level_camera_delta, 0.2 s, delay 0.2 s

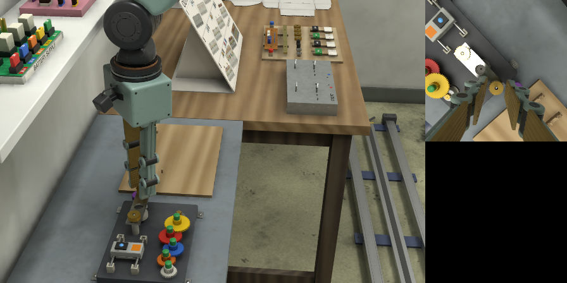R -143 677 934, -3 100 0, -54 -2 84, 33. Base. Camera 759, 0 53 85, 100 0 0

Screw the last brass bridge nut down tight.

R500500500502423500500 B500500500
